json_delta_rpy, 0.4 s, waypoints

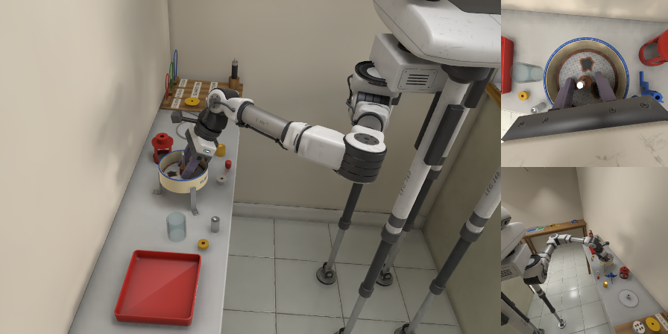R 762 131 97, 45 11 -88, 25 -97 1, 40. Camera 684 981 801, -9 -77 -63, -100 6 7

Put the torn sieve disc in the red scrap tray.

{"arm": {"position": {"x": -0.1, "y": -0.5, "z": 0.1}, "grip": 0.09}}
